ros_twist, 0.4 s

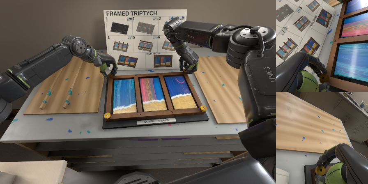R 531 -399 54, 0 0 -100, -70 -71 0, 18, tips 14 30 124, 24 63 125, 7 64 125, -10 41 59, -21 40 53. L 598 -15 55, 0 0 -100, -51 86 0, 18, tips 15 -31 124, 24 -64 125, 6 -63 125, -10 -40 59, -21 -40 53. Base. Head -16 50. Camera 99 -22 494, 62 -17 -77, -27 -96 0

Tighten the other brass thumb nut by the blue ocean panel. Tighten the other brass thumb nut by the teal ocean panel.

right_twist: {linear: {x: 0.001, y: 0.001, z: 0.000}, angular: {x: 0.00, y: -0.01, z: -0.19}}
right_gripper: {position: 0.020}
right_thumb: {thumb_x: -0.009, thumb_y: -0.037, thumb_z: 0.008}
right_index: {index_x: 0.003, index_y: 0.021, index_z: 0.005}
right_middle: {middle_x: 0.000, middle_y: 0.022, middle_z: 0.007}
right_ring: {ring_x: 0.000, ring_y: -0.001, ring_z: 0.004}
right_little: {little_x: -0.001, little_y: 0.000, little_z: 0.003}
left_twist: {linear: {x: 0.000, y: 0.000, z: 0.000}, angular: {x: 0.00, y: 0.00, z: -0.20}}
left_gripper: {position: 0.020}
left_thumb: {thumb_x: 0.001, thumb_y: 0.030, thumb_z: 0.008}
left_index: {index_x: 0.003, index_y: -0.022, index_z: 0.005}
left_middle: {middle_x: 0.000, middle_y: -0.015, middle_z: 0.003}
left_ring: {ring_x: 0.000, ring_y: 0.002, ring_z: 0.002}
left_little: {little_x: 0.000, little_y: 0.000, little_z: 0.000}
cmd_vel: {linear: {x: 0.000, y: 0.000}, angular: {z: 0.000}}
head: {pan: 0.00, tilt: 0.00}
